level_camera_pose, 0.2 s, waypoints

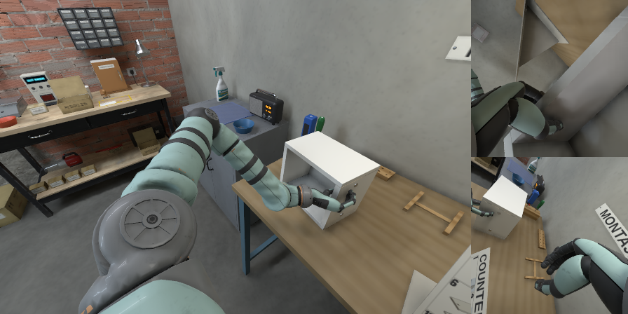R 545 193 151, 0 100 0, 7 0 100, 18, tips 12 24 105, 20 55 106, 5 54 106. L 302 423 370, 83 0 56, -56 0 83, 10, tips 13 -28 104, 19 -50 105, 3 -51 105. Base. Head 54 35. Camera 582, -3 60 80, 100 5 0
R636548288500600500507500600018t500500500i500500500m500500500 L576606343583500556444500583010t500500500i500500500m500500500 B500500500 E500500

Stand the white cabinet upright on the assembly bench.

L576606343583500556444500583000t504471485i498520490m501511495
